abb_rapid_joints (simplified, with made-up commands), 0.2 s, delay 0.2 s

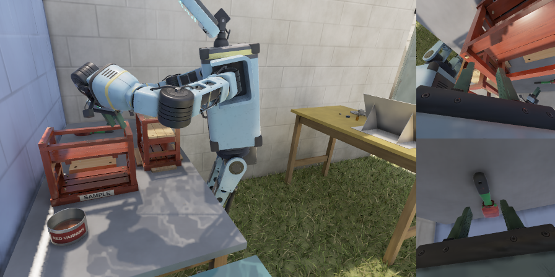R joints 73 34 -76 52 75 -37 -2, 689 -313 892, 59 20 -78, -32 95 -1, 54. L joints 85 63 -67 93 114 -99 98, 417 331 1103, -22 -43 -88, 90 -44 -1, 42. Torso joints 514. Base. Camera 123 1202 1402, -5 -93 -37, -100 4 4
T_ROB_R: MoveAbsJ [72.5,33.9,-76.0,51.7,75.0,-37.5,-2.4], v10, fine, tool0;
T_ROB_R: g_MoveTo 53.8;
T_ROB_L: MoveAbsJ [85.3,62.8,-67.3,92.6,113.8,-99.5,97.6], v10, fine, tool0;
T_ROB_L: g_MoveTo 41.8;
Set_torso [514.0];
Set_base [0.0,0.0,0.0];

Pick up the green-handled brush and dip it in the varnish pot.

T_ROB_R: MoveAbsJ [68.6,28.7,-73.2,41.1,79.8,-33.5,-13.2], v300, fine, tool0;
Set_base [0.1,-0.1,0.0];
